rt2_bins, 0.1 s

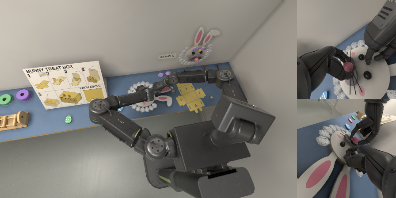R 480 78 23, 0 4 -100, 6 100 4, 0, tips 28 66 79, 24 92 102, 5 34 54, -9 31 49, -19 31 46. L 472 182 59, -1 -1 -100, -97 -25 2, 32, tips 12 -17 104, 20 -62 105, 5 -62 105, -9 -34 55, -18 -33 50. Base. Camera 20 296 1019, 39 -14 -91, -20 -98 7

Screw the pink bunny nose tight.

0 128 128 128 128 128 128 255 128 128 128 128 128 128 128 128 128 128 128 128 128 128 128 128 128 128 128 128 129 154 128 128 128 128 128 128 128 128 128 128 128 128 128 128 128 128 128 128
